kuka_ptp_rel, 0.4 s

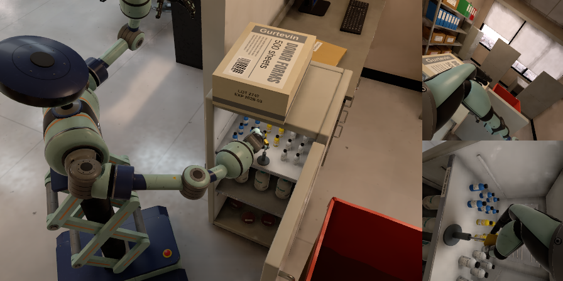R joints 74 15 -83 47 104 -32 -94, 778 -39 825, 69 2 -72, -6 100 -4, 15, tips 14 26 124, 15 68 125, 6 43 69, -10 41 62. L joints 96 39 -23 97 -85 86 -95, 463 137 1420, -7 -92 -38, -100 8 -1, 96, tips 15 12 123, 21 -106 124, 4 -106 125, -13 -107 122. Torso joints 343. Camera 208 -994 2038, 21 64 -74, 95 -32 -1

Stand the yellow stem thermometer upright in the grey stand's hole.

R: PTP_REL {A1 0.01, A2 0.02, A3 -0.02, A4 0.05, A5 -0.02, A6 0.01, A7 0.04}
R: GRIP(13.9)
R: SET_thumb({thumb_x 0.5, thumb_y -2.9, thumb_z 0.6})
R: SET_index({index_x -0.3, index_y 2.1, index_z 0.6})
